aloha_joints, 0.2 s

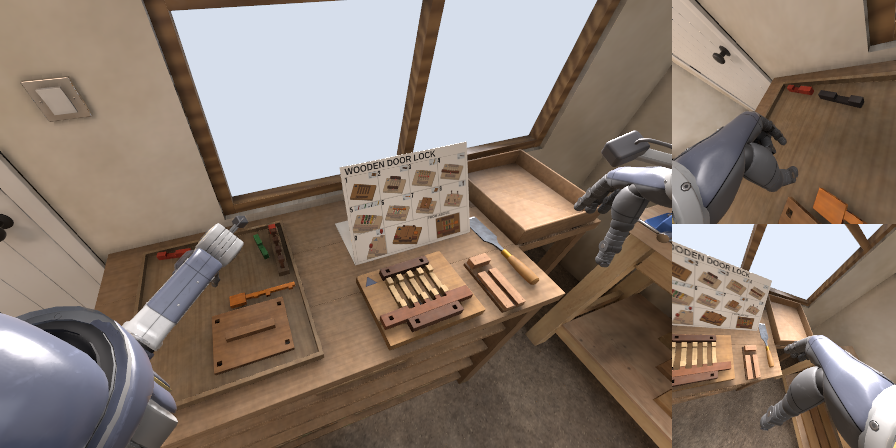R joints 50 84 -56 99 63 -97 37, 531 -240 408, 0 0 -100, 100 0 0, 96, tips 15 -12 123, 21 106 124, 4 106 125, -13 107 122, -28 104 102. L joints 82 40 -85 90 0 -95 90, 402 492 90, 0 5 -100, -1 -100 -5, 23, tips 15 -20 124, 15 -74 125, 7 -44 74, -10 -40 66, -22 -39 60. Torso joints 686. Base. Head 20 45. Camera 111 27 729, 66 24 -71, 34 -94 0
[1.431, 0.703, -1.475, 1.579, 0.003, -1.665, 1.574, 0.24, 0.015, -0.020, 0.124, 0.015, -0.074, 0.125, 0.007, -0.044, 0.074, -0.010, -0.040, 0.066, -0.022, -0.039, 0.060, 0.870, 1.474, -0.973, 1.721, 1.099, -1.685, 0.648, 1.00, 0.015, -0.012, 0.123, 0.021, 0.106, 0.124, 0.004, 0.106, 0.125, -0.013, 0.107, 0.122, -0.028, 0.104, 0.102, 0.686, 0.000, 0.000, 0.000, 0.342, 0.788]

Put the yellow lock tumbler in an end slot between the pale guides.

[1.431, 0.703, -1.475, 1.579, 0.004, -1.664, 1.574, 0.24, 0.015, -0.020, 0.124, 0.015, -0.073, 0.125, 0.007, -0.044, 0.074, -0.010, -0.040, 0.065, -0.021, -0.039, 0.059, 0.870, 1.474, -0.974, 1.720, 1.099, -1.684, 0.647, 1.00, 0.015, -0.012, 0.123, 0.021, 0.106, 0.124, 0.004, 0.106, 0.125, -0.013, 0.107, 0.122, -0.028, 0.104, 0.102, 0.686, -0.003, -0.005, 0.103, 0.342, 0.788]
